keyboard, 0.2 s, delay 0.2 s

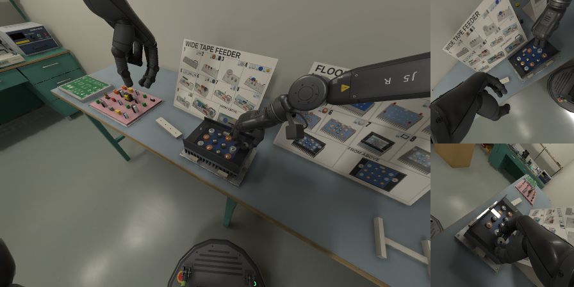R 93 358 292, 0 100 0, -94 0 35, 21, tips 14 29 124, 25 65 126, 6 66 126, -10 43 56, -22 41 51. L -172 152 306, -26 91 -34, -45 -42 -79, 23, tips 15 -28 124, 23 -66 125, 7 -66 126, -10 -41 66, -21 -40 59. Base. Head 4 42. Camera 454, -1 77 64, 100 1 0

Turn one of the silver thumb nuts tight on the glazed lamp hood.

R> d1 f1 w1 q22 z10 thumb 0 -1 0 index 0 2 0 middle 0 2 0 ring 0 -1 3 little 0 -1 3 L> d1
